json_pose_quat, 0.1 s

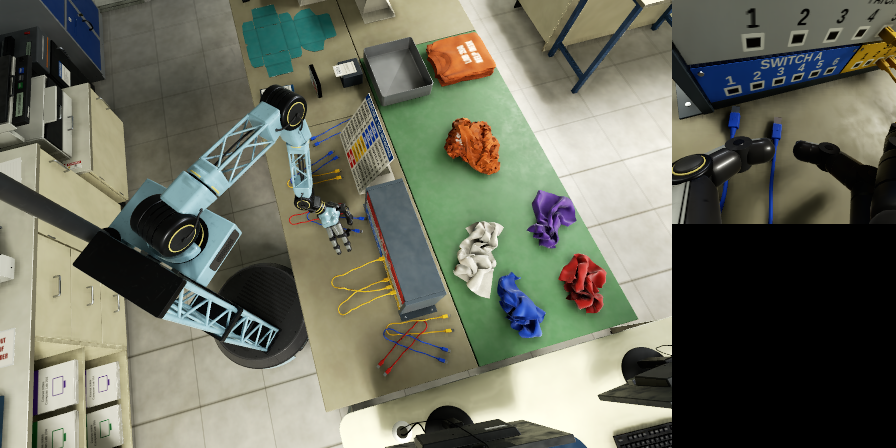R 508 -331 49, 12 -71 -70, -94 -31 15, 19, tips 0 -22 158, 30 122 159, 0 20 160, -30 125 156. Camera -26 -639 1659, 30 22 -93, 48 -88 -5
{"arm": {"position": [0.508, -0.331, 0.049], "rotation": [0.281, 0.764, -0.515, 0.269], "gripper": 0.019, "thumb": [0.000, -0.022, 0.158], "index": [0.030, 0.122, 0.159], "middle": [0.000, 0.020, 0.160], "ring": [-0.030, 0.125, 0.156]}}

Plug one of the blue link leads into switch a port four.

{"arm": {"position": [0.514, -0.342, 0.027], "rotation": [0.282, 0.762, -0.518, 0.268], "gripper": 0.020, "thumb": [0.000, -0.023, 0.158], "index": [0.030, 0.126, 0.155], "ring": [-0.030, 0.125, 0.157]}}
